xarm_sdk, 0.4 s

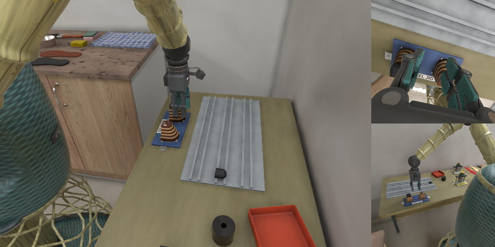R 571 153 102, 2 0 -100, -29 -96 0, 44. Base. Camera 535 -573 591, 5 79 -61, 99 -10 -4
arm.set_servo_cartesian([571.0, 153.3, 101.5, -179.9, -1.0, -17.1])
arm.set_gripper_position(336)
base.move(0.0, 0.0, 0.0)

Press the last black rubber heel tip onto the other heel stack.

arm.set_servo_cartesian([603.8, 62.9, 91.4, -180.1, -1.2, -17.9])
base.move(-0.1, 0.0, 0.0)
